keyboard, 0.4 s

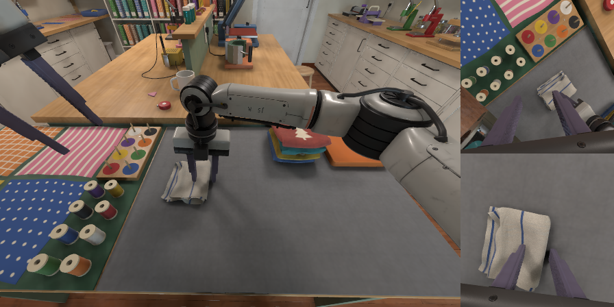R -78 415 307, -8 100 0, 100 8 0, 46. L -267 186 234, 14 98 17, 48 -22 85, 59. Base. Head 0 46. Camera 1257, 0 72 70, 100 0 0

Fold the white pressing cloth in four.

R> f3
